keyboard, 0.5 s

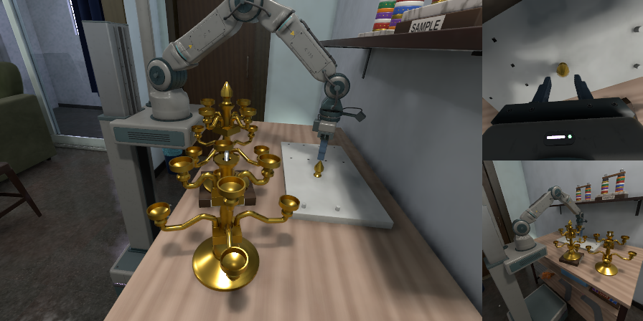R 289 328 723, 0 100 0, -39 0 -92, 46. Base. Camera 439, 2 45 89, 100 -3 0

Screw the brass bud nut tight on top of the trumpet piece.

> d1 f35
